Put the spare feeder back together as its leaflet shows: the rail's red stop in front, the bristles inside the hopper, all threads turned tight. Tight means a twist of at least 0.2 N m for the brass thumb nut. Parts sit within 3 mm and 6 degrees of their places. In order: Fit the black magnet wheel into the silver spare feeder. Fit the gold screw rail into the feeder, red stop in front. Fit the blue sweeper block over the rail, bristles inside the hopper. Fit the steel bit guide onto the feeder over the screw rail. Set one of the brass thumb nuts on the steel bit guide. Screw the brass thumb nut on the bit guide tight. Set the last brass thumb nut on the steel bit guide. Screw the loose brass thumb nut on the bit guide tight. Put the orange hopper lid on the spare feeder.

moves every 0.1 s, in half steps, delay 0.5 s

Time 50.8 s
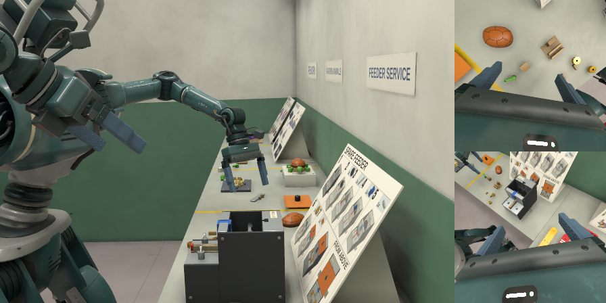C510 R460527415557567547569493428110e377543378 L514586573519594473421499439110e445511629

L512522585509482510500
L510520580511484509500
L513520591511482511500
L513518603511480511500
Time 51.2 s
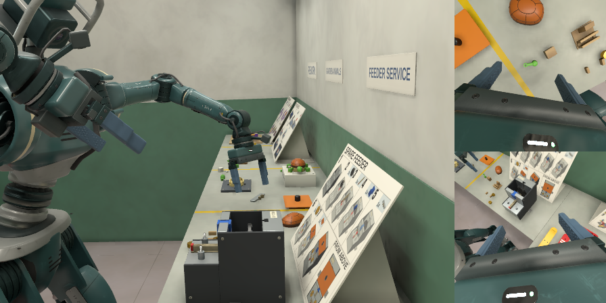C510 R460527415557567547569493428110e377543378 L517591592517597482430499429110e444512630

L516514605511478511500
L513508591509482512500
L510502574507486510500
L507500550506490506500
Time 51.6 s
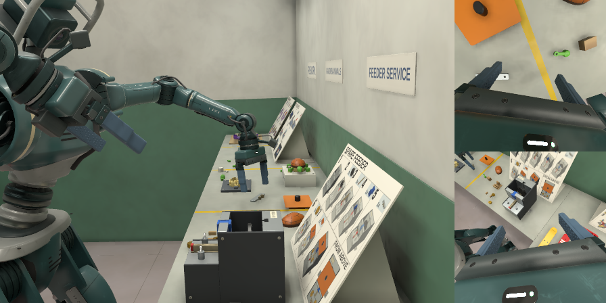C510 R460527415557567547569493428110e377543378 L520597613510599492441499420110e447515628

L503500524
hold
L500500500500500500500
hold
